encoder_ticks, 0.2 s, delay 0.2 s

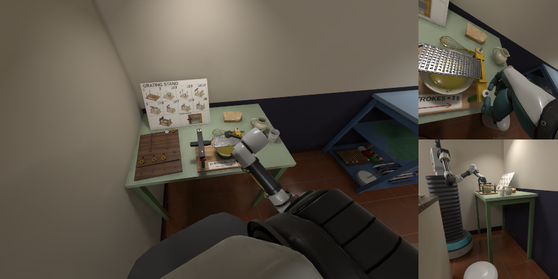R joints -8 29 127 -2 -96 57, 360 -390 983, -1 0 -100, 68 -74 0, 7, tips 16 30 106, 18 61 108, 6 44 67, -10 41 60, -21 40 54. Torso joints 448. Base. Head -26 49. Camera 61 -39 1548, 59 -28 -75, -43 -90 0
1955,2377,3490,2022,956,2693,7,16,30,106,18,61,108,6,44,67,-10,41,60,-21,40,54,448,0,0,2048,1755,2601

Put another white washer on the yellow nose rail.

1952,2368,3481,2013,969,2689,5,17,31,106,18,58,107,6,44,67,-10,41,61,-21,40,55,448,0,0,2048,1755,2601
